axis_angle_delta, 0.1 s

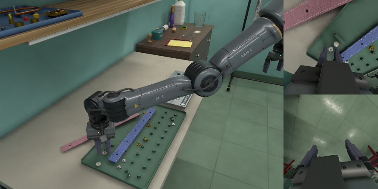R 527 -268 46, 0 0 -100, 0 -100 0, 94. L 94 848 31, 0 0 -100, -13 -99 0, 25. Base. Camera -502 835 627, 83 -19 -52, -23 -97 -1

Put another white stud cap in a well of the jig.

left position: 0.0 0.0 -0.9; rotation: -0.05 0.05 -1.00 0.6
base: 0.0 0.0 0.0
